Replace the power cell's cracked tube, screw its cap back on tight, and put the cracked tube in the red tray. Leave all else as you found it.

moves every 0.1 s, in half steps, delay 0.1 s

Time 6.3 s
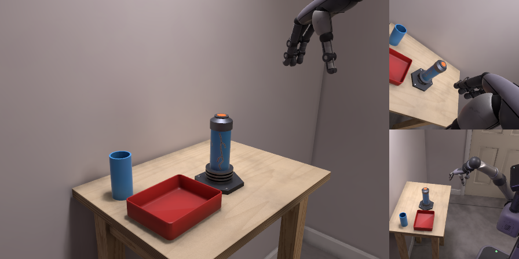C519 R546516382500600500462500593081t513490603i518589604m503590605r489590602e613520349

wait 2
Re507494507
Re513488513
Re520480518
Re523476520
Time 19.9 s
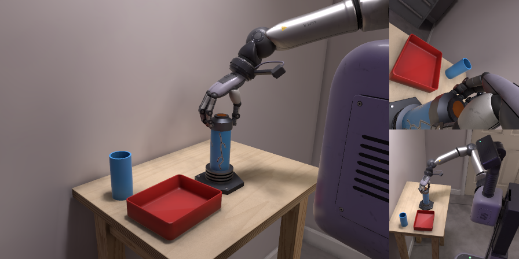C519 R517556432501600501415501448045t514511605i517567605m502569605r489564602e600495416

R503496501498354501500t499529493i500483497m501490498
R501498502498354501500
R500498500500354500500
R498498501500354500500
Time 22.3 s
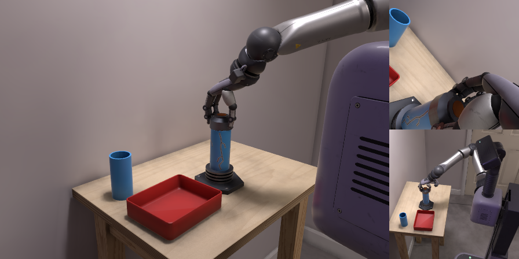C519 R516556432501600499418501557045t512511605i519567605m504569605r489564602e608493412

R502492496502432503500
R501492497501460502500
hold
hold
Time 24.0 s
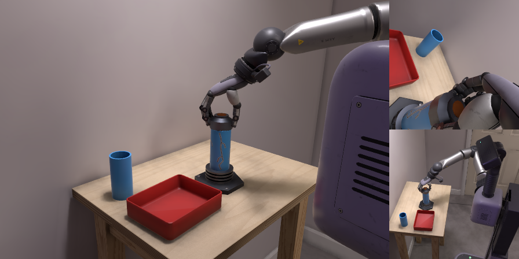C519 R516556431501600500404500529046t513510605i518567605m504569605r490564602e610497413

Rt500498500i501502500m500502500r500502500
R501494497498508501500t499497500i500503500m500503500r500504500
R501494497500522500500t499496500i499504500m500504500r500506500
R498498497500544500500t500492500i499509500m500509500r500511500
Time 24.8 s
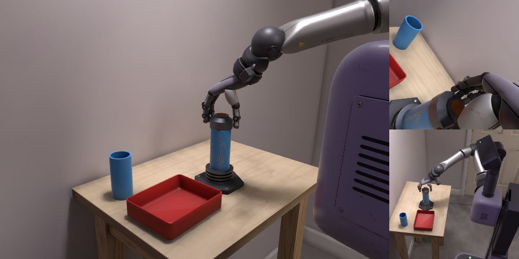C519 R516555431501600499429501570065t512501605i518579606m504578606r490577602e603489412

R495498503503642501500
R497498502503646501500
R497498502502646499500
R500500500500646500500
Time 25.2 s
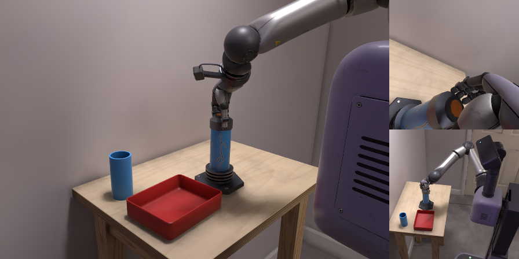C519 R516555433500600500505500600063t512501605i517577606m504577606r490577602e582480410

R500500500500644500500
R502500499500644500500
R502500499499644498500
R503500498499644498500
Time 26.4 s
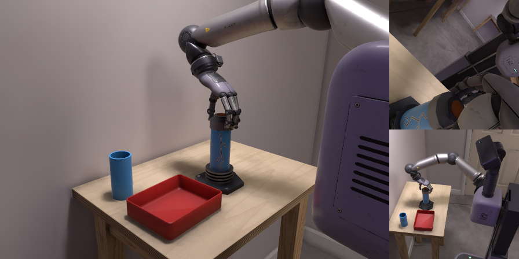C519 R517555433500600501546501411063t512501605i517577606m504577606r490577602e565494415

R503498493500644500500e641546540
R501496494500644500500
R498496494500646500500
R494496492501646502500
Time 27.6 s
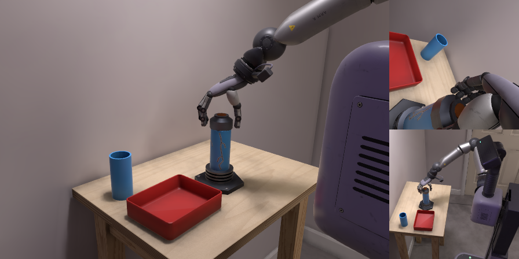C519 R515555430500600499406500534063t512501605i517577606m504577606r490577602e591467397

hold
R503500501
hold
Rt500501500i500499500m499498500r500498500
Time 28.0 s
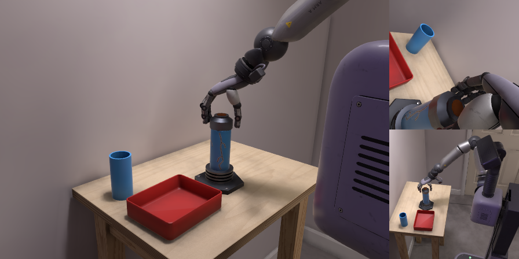C519 R516555432500600500409500542063t512501605i517577606m504577606r490577602e589466395

Rt500509500i500491500m499490500r500490500
Rt500510500i500490500m500488500r500489500
Rt500510500i500490500m500488500r500489500
Rt500505500i500501500m500499500r500496500
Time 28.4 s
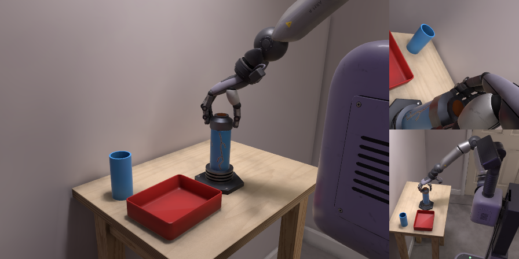C519 R516555431500600500409500542050t512508605i518570606m503571606r490568602e589466395

Rt500503500i500499500m500499499
Rt501510499i500496499m500497498r500501500
Rt501515498i500491499m500494498r500499499
Rm500493499r500497499
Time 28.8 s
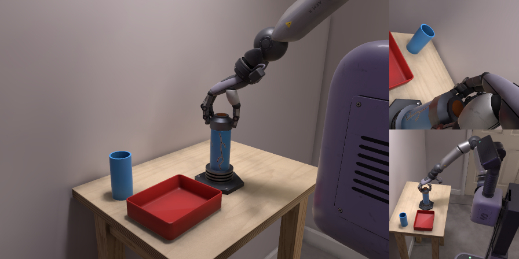C519 R516555431500600500409500542048t513510605i518570605m503571605r490566602e589466395

R498498497500486500500t501516498i500489499m500490499
R499498496500464500500
R499498496500432500500e580590576
R502498496500406500500t501517498
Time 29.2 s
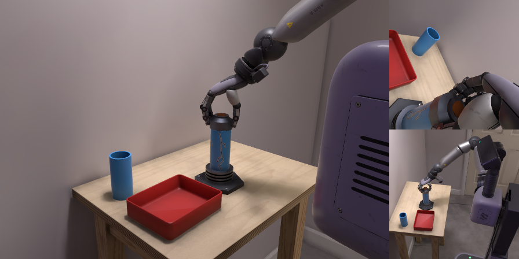C519 R516555431500600500403500524047t513510605i518568605m503570605r489565602e596472401

R503498498500382500500
R504498499500366500500
R506498501500358500500e461598560
R503498501499354503500e426574548
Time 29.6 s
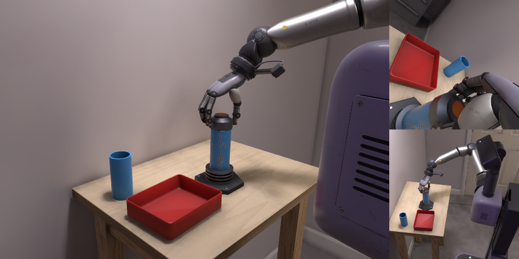C519 R517555432501600500413501452047t514509605i518568605m503569605r489564602e600493415

R503498501498354501500
R503498501498354501500
R500498500500354500500t498517497i499491499m501492499r501498500
R500498500500354500500
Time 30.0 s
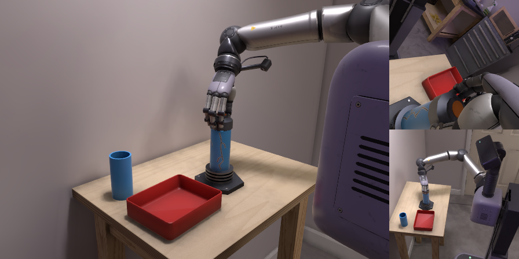C519 R517555432500600500481500402047t514510605i518568605m503569606r489564602e582501420

R498498501500354500500
R497498499500354500500
R494498499502354499500e421478472
R494498499502354499500e433446458
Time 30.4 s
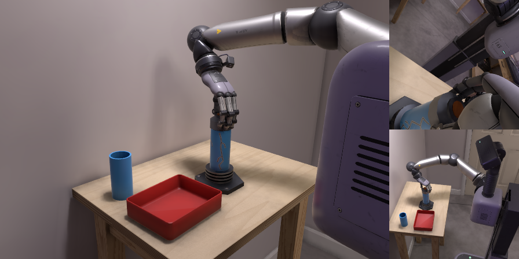C519 R517555433499600499563500422047t514509604i518568605m503569606r490564602e565501417

R493496497503354498500e447420446
R495496496503354498500e471418450
R495496496502354499500
R497496495502354499500t496518497
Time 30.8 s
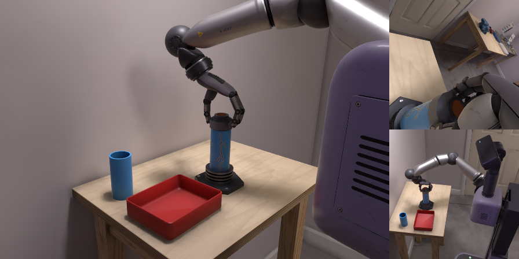C519 R516555433500600499600500498047t515510604i518568605m503569606r490564602e559489410

R497496495501354502500
R497494495501354502500
R497494492501352502500
R499494491501352502500
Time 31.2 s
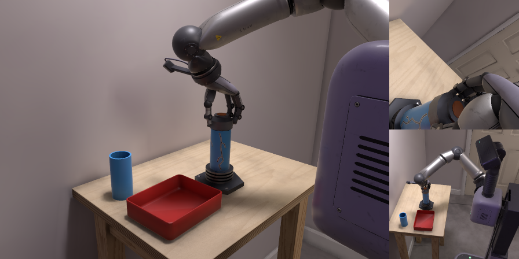C519 R515555433500600499566500575047t513509604i518568605m503569606r490564602e569482409

R499494491501352502500
R500494490501354502500
R502494492501354502500
R503494491499354503500
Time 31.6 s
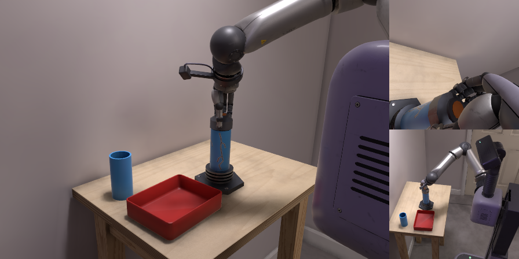C519 R515555432501600500475501597047t513509604i518568605m503569606r490564602e589482411

R503494491499360503500e627560509
R504494492499368503500e603564506
R504494492499382503500e575558505
R504494495499402503500e547548505
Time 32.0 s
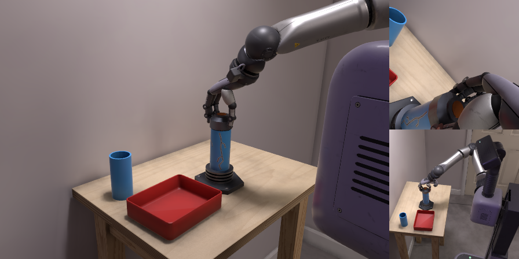C519 R516555432501600500419501559047t513510604i518568605m503570606r490564602e607492412

R502494496501426504500
R502494496501456504500
hold
Rt496517497i498491499m501492498
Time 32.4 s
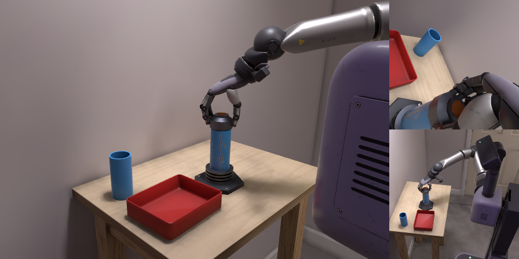C519 R516555431500600500404500529047t513510604i518568605m503570606r490564602e611497413

hold
R501494497500500500500
R501498497
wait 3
R501496497500502500500t498512499i499493500m501494499
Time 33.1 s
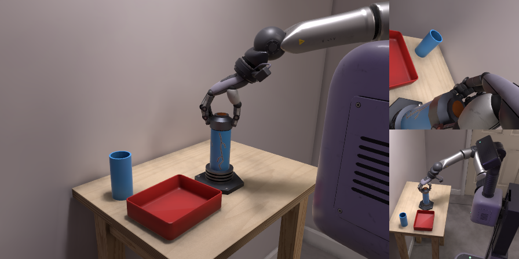C519 R516555431500600500404500529047t513510604i518568605m503570605r490564602e611497413

R501494497500504500500t499503500i500498500m500498500r500499500
R501494497500504500500t500499500i500501500m500501500r500501500
R501494497500506500500t500498500i500502500m500502500r500503500
R501494497500520500500t500497500i499503500m500503500r500504500
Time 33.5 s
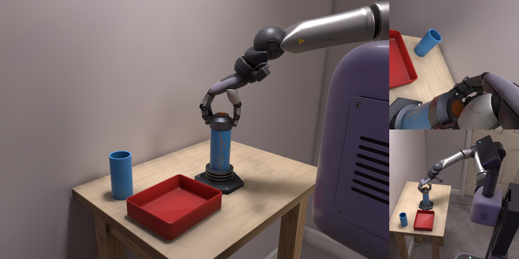C519 R516555432500600500405500531051t513508604i518571605m504572606r490566602e611497413

R498496497500542500500t500495500i499504500m500504500r500506500
R497498495500572500500t500494500i499506500m500507500r500510500
R495498496500596500500i500505500m500504500e455454494
R494498499501618502500i500503500m500501500
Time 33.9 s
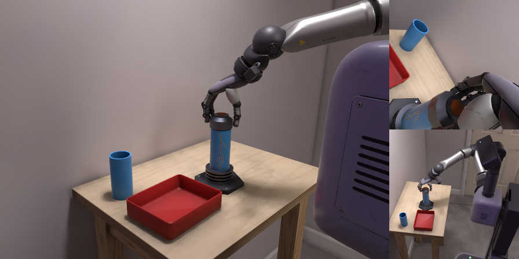C519 R516555431501600499422501563062t513502604i517576606m504578606r490575602e607491412

R494498502501634502500t500499500
R495500503503642501500i500499500
R497498502503644501500
R498498501502646499500t500501500
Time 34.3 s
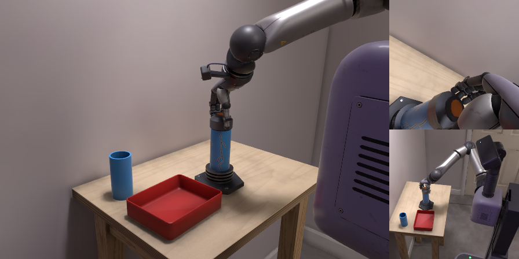C519 R515555432500600500492500600063t513501604i517577606m504577606r490577602e588482410

R500498500502646499500
R500500500500646500500
R502500499500644500500
R502500499500644500500
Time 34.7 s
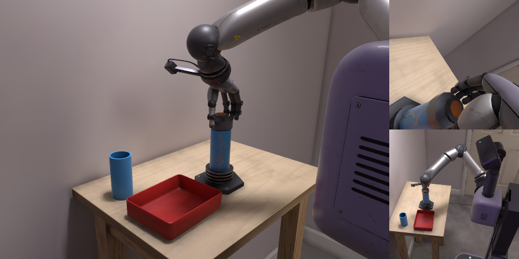C519 R516555433499600500572500570062t513502604i517576606m504577606r490577602e568482408

R503500498499644498500
R503500498499644498500e441534499
R503498498501642497500
R503498498502642499500
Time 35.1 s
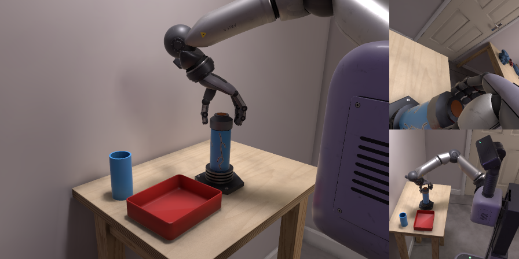C519 R516555433500600500600500490062t513502604i517576606m504577606r490577602e558488408

R504498495502642499500
R505498497500644500500
R504498495500644500500e557524534
R503500493500644500500e590530543
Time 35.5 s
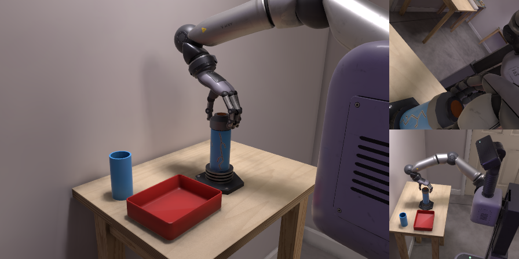C519 R517555433500600500557500418062t513502604i517576606m504577606r490577602e561493413

R502498492500644500500e622542548
R503498493500644500500e639546541
R501496494500646500500
R498496494501646502500e638508501
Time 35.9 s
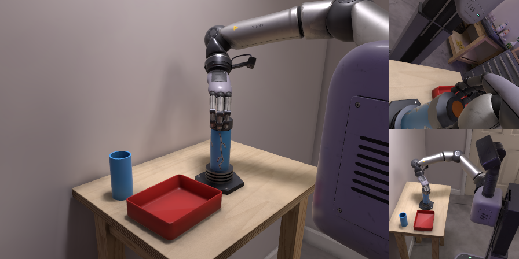C519 R517555432501600501475501403062t513502604i517576606m504577606r490577602e582499419

R496494491501644502500
R494496492501644502500
R494496492501644502500
R493498493502640503500e556424448
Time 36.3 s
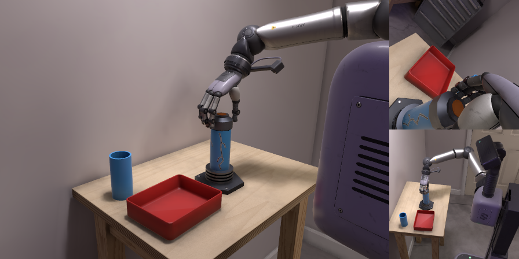C519 R517555432502600500409502458062t513502604i517576606m504577606r490577602e602495415

R492498491501634504500e503380430
R492498491499616503500e441344405
R497496495499596503500e395344387
R501496502501564502500
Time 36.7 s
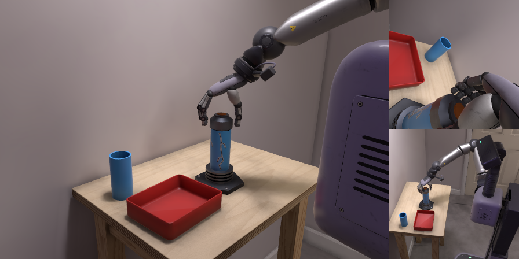C519 R515555430501600499404501528062t513502604i517576606m504577606r490577602e596472401

R503496508503536501500
hold
hold
hold
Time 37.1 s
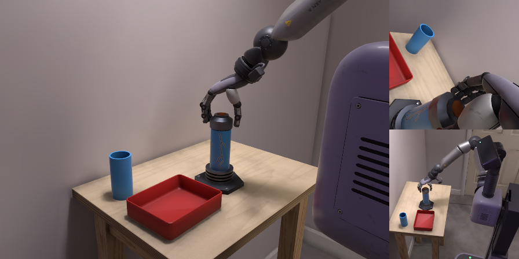C519 R516555432500600500410500543062t513502604i517576606m504577606r490577602e588465394

Rt500502500i500499500m500499500r500498500
Rt500510500i500491500m500490500r500490500
Rt500512500i500489500m500488500r500488500
Rt500512500i500489500m500488500r500489500
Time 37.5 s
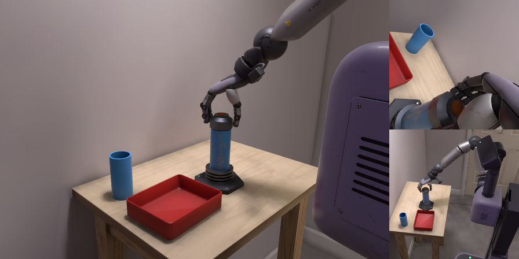C519 R516555432500600500409500542050t513508605i517570606m504571606r490569602e588465394

Rt500501500i500502500m500500499r500498500
Rt500508500i500499500m500499499
Rt500515498i500496499m500498498r500503500
Rt500516498i500493499m500495499r500501500
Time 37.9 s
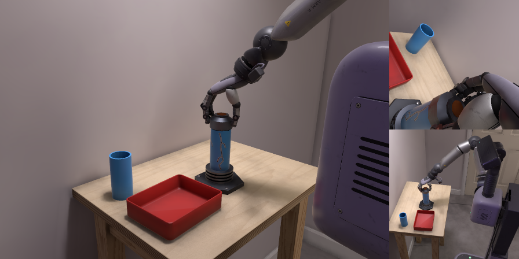C519 R516555431500600500409500542049t513510605i518570606m503571605r490567602e588465394

R498498497500498500500t500517498i500490499m500492499r500498500
R498498497500486500500i500489499m500490499r500496500
R498498497500466500500t500517497
R499500496500436500500r500498500
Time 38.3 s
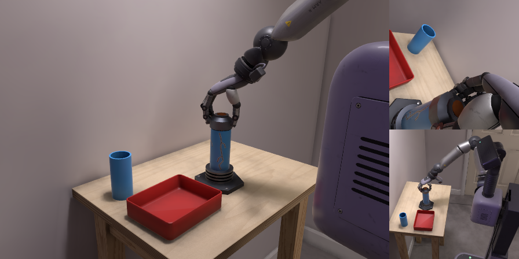C519 R516555431501600500406500535047t513510605i518569605m503570605r489566602e592468397

R501498497500408500500t501518497m501492499r500498500e587624593
R503498498500384500500
R504498499498368501500
R506498501498358501500
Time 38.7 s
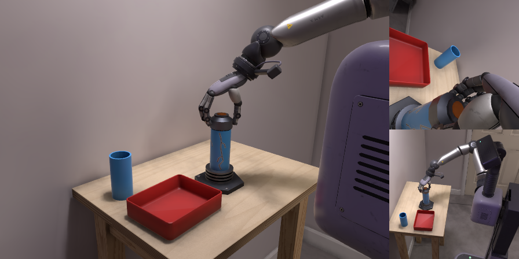C519 R517555431501600500407501464047t513509605i518568605m503570605r489565602e602489412

R503498501498354501500e427576549
R503498501499354503500
R503498501498354501500
R500498500498354501500
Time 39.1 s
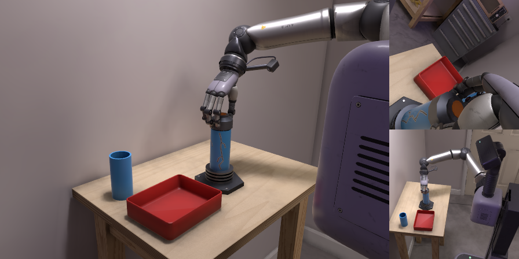C519 R517555432500600500458500409047t514510604i518568605m503570606r489565602e588500419

R500498500500354500500
R500498500500354500500
R497498499502354499500
R496498498502354499500e419480473
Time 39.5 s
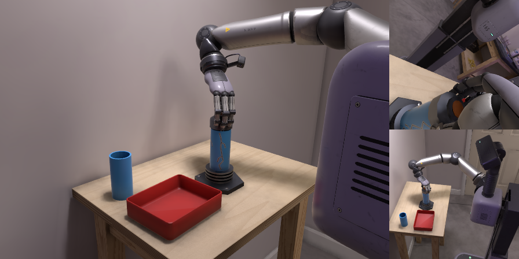C519 R517555433499600500542500409047t514510604i518568605m503570606r489565602e569502419

R496498498502354499500e432448459
R496496498502354499500e445422448
R496496498503354498500t498519497i499491499r501498499e467416447
R496496498503354498500
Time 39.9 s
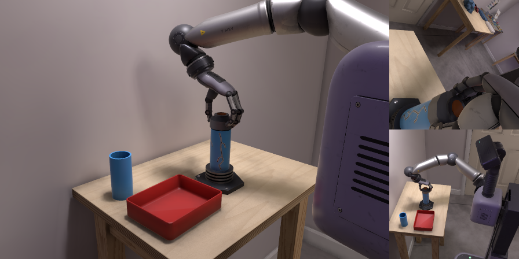C519 R516555433499600499597501474047t515510604i518569605m503570606r489564602e559492411

R498496497502354499500
R498496497502352499500t497518497r500498500
R497496495501352502500
R498494494501352502500
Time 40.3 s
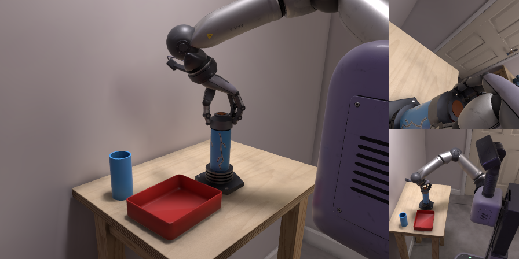C519 R516555433500600499582500557047t514510604i518569605m503570606r490564602e565483408

R500494493501354502500
R500494493501354502500
R500494493501354502500
R502494492501354502500
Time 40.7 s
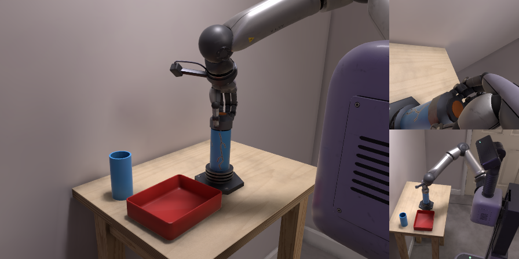C519 R515555433500600499509501600047t513510604i518568605m503570606r489564602e583481410

R502494492501354502500
R502494492501360502500e626562511
R503494493501368502500
R503494493499382503500
